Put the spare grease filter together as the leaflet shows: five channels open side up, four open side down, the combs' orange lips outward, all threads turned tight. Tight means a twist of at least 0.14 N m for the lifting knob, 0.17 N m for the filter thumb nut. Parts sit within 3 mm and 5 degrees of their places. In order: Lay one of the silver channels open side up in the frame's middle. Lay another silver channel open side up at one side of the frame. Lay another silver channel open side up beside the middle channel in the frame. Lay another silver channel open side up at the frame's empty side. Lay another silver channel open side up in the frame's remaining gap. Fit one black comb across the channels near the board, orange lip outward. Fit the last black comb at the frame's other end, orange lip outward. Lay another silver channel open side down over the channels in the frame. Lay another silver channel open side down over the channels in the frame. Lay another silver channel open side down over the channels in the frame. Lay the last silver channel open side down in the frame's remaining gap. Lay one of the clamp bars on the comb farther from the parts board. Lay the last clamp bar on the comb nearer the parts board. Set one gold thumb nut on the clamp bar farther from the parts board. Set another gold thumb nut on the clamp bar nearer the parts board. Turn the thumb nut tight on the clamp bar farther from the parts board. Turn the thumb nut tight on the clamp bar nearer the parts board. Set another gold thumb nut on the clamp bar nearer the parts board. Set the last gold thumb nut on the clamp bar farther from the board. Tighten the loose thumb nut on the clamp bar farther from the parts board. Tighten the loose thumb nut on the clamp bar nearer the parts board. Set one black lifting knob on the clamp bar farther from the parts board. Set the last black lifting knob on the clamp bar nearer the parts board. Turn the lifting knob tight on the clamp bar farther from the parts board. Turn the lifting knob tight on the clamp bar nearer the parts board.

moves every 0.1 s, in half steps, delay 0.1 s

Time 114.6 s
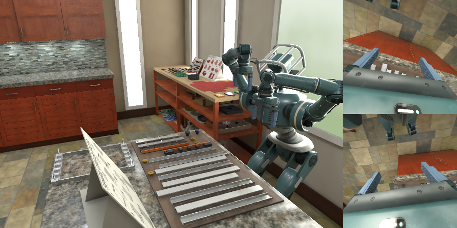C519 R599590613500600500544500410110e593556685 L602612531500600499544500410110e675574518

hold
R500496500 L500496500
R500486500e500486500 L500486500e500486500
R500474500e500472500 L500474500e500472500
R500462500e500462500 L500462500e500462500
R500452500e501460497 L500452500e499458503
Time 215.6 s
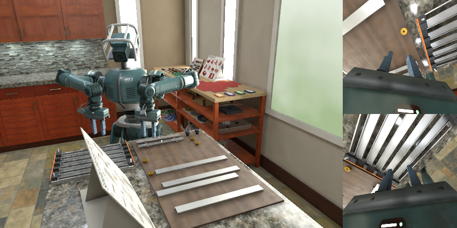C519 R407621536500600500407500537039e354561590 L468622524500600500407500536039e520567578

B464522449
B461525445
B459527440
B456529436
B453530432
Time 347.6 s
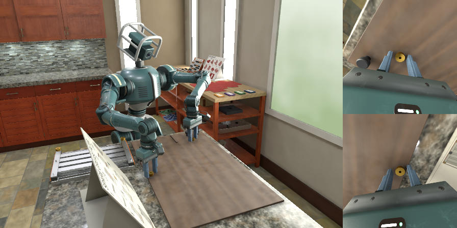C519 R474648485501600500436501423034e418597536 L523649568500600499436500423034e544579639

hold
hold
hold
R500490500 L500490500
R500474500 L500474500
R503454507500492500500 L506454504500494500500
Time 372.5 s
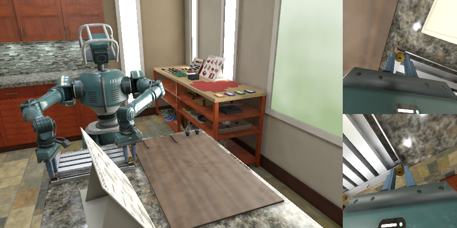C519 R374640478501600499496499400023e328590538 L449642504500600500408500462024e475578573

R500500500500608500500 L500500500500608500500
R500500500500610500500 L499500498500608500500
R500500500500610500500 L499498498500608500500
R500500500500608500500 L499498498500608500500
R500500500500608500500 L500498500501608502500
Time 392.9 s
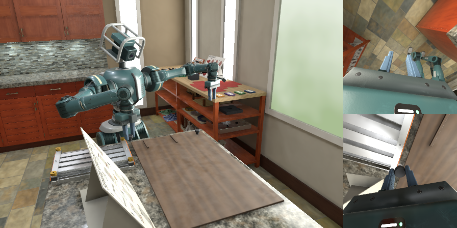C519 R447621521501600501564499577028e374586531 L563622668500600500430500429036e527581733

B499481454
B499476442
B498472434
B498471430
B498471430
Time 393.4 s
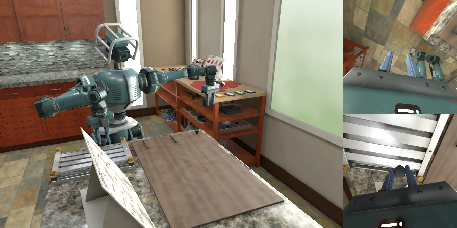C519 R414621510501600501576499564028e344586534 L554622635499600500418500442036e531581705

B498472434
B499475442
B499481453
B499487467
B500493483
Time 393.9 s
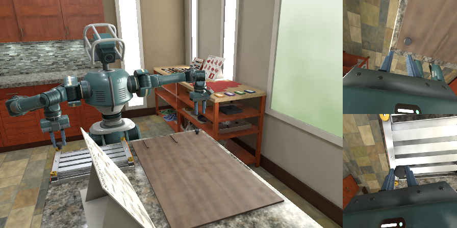C519 R369621505502600501589498545028e307586544 L534622595500600500407500463036e527581668

hold
R502500499
hold
hold
hold
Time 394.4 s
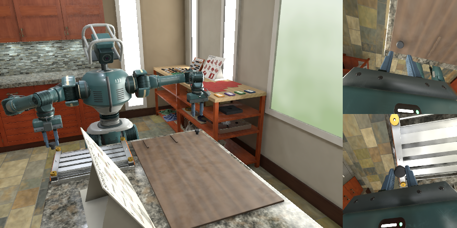C519 R364621506501600501590499543028e302586546 L531622590500600500406500465036e527581664

hold
hold
L500518500500500500508
L501538497
L501556497
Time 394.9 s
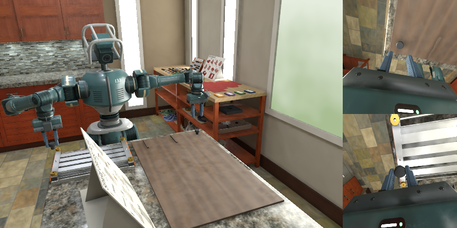C519 R363621506501600501590499543028e302586546 L531625590500600500406500465043e526581664

L501566497
L500558500
L500542500
L500522500
hold
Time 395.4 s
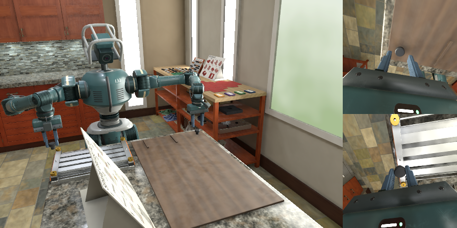C519 R363621506501600501590499543028e302586546 L531639590500600500406500466044e526583664

hold
hold
L500500500
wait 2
L500510500499502498500
L500522500
L500530500
L500532500
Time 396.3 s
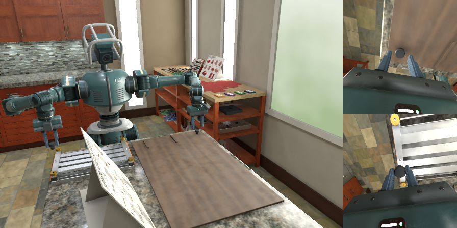C519 R363621506501600501590499543028e302586546 L531641590501600500406500466044e526584665

L502526499
L500518500
hold
hold
L500500500
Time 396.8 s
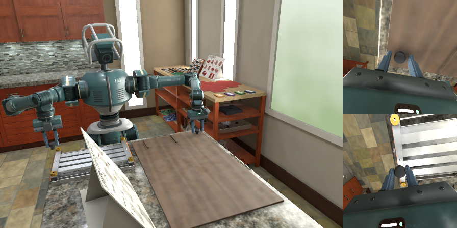C519 R363621506501600501590499543028e302586546 L531647590501600500406500466044e527585664

hold
L500500500500500500460
L500500500500500500460
L500500500500500500460
L500500500500500500467
hold
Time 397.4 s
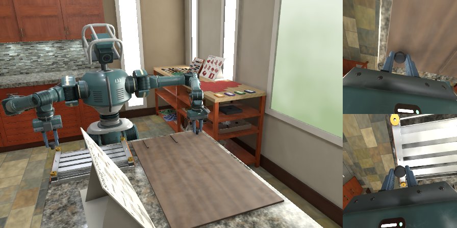C519 R363621506501600501590499543028e302586546 L531647590501600500406500466029e527585664

hold
R501502497 L500498500
R505510492 L500484500
R509522484498500501500 L499468498
R510536481 L488448492500498500500
R511544483 L473438485500494500500
R506542489 L447452469500484500500
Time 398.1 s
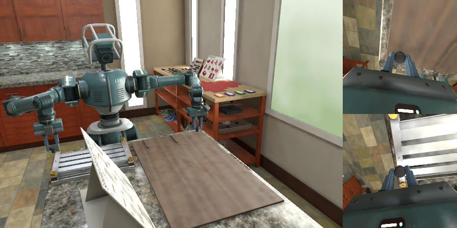C519 R365626503501600500590499543028e304588545 L530640589500600499406500466028e527584664

R500532496 L425474456500476500500e503478452
R500518500 L414488449500470500500e502474437
R500506500 L412492448500466500500
R500500500 L411496446501464502500
L411496446501460502500
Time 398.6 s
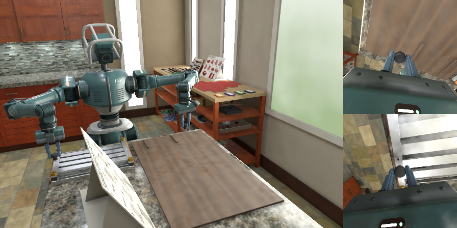C519 R366633501501600500591499542028e305590545 L511633577501600500416501446028e527579651

L412494448498456501500
L412492448498456501500e481478422
L412492448501454502500e472472416
L411494446501454502500
L411494446498454501500
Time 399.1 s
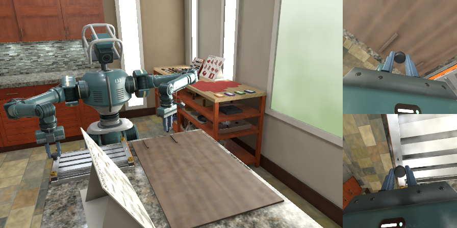C519 R366633501501600500591499542028e305591545 L487631563500600500444500417028e523573629

L412494448498454501500
L412494448498454501500
L411494446498456501500
L413494446500458500500
L412494448500462500500
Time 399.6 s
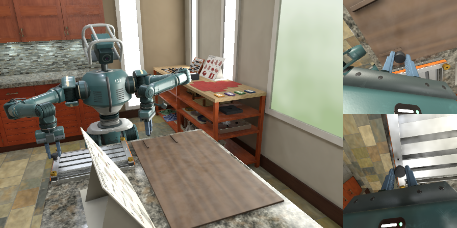C519 R366633501501600500591499542028e305591545 L463629548500600499483499402028e510569606

L412494448498466501500
L414494447498468501500
L417500450498474501500
L425510456498482501500
L455524472
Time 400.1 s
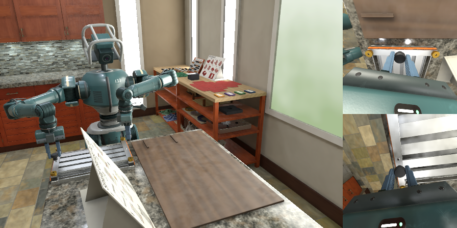C519 R366633501501600500591499542028e305591545 L440628534500600500514500401028e491568589

L483532489
L499522498
hold
L501500502500498500500
Le498490501
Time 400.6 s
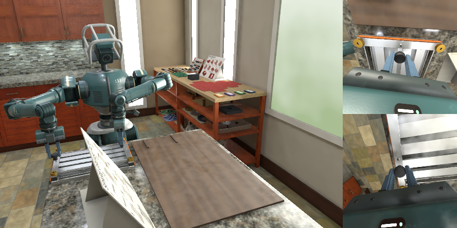C519 R366633501501600500591499542028e305591545 L434634530500600499517499402028e485570585

L502500499
hold
hold
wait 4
R503500501
hold
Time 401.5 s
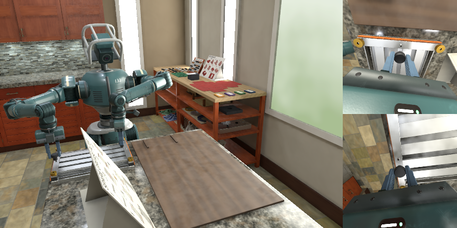C519 R366633501501600500591499542028e305590545 L434634530500600499518499402028e485569585

hold
hold
R492502518 L517506504
R485506534 L533510509
R487508527 L526510507503500501500
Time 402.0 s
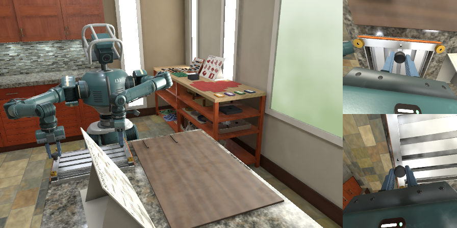C519 R365633503501600500591499542028e304591545 L435634530500600499518499402028e486569585

R495510510500498500500 L510510503
R500514500 L500514500
R500516500500500500500 L500516500
R500514500 L500514500
R500514500 L500514500
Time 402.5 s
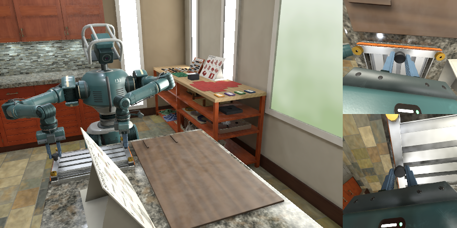C519 R364636506501600499590499543028e301592547 L439637531499600500518500402028e489571586

L499508498
hold
hold
R503504501499546498500 L500504500498546501500
R503504501499592498500 L500504500498594501500
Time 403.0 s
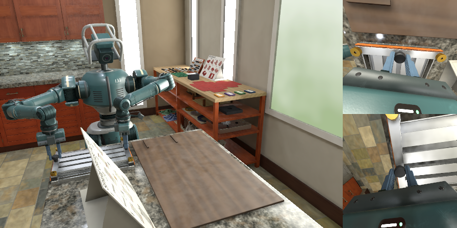C519 R364638506501600499590500543028e300592547 L439638531500600500518500402028e489572586

R502504499500610500500 L500504500500612500500
R502504499501612497500 L498504501500612500500
R502502499499614498500 L498504501500614500500
R500502500499614498500e500500500 L498504501500614500500
R500502500499614498500 L500504500501614502500
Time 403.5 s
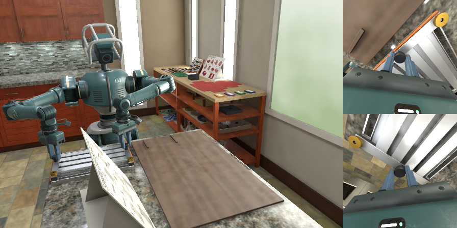C519 R364638506501600499588499452028e301593547 L439639531500600500430500428028e489575586

R500502500499614498500 L500504500501614502500
R500502500499612498500 L500504500498614501500
R501502502499612498500e498496501 L500504500498612501500
R501502502499614498500 L500504500500612500500
R501502502499614498500 L500504500500614500500
